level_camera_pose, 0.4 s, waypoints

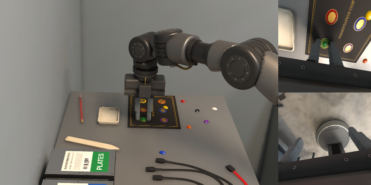R 800 565 1026, 0 100 0, 99 0 -15, 110. L 34 612 1143, 0 100 0, 100 0 0, 21. Camera 629, 2 43 90, 100 -4 0
R700641506500600500599500485110 L509653536500600500600500500021

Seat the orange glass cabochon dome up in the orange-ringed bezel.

L511651535500600498600500502021
